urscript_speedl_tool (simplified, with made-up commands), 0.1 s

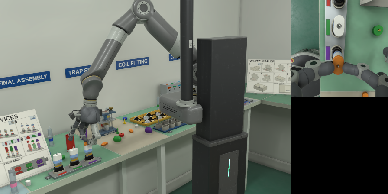R -282 537 1317, -13 99 -5, -68 -6 73, 14, tips 0 -22 158, 30 95 176, 0 15 160, -30 96 176. Base. Camera 1434, -1 24 97, 100 3 0

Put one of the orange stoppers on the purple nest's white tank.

speedl(in_tool([0.000, 0.000, 0.000, 0.00, 0.00, 0.00]), a=5)
rq_move(224)
set_thumb([0.000, -0.011, 0.000])
set_index([0.000, 0.000, 0.000])
set_middle([0.000, 0.010, 0.000])
set_ring([0.000, 0.000, 0.000])
set_base([0.000, 0.000, 0.00])
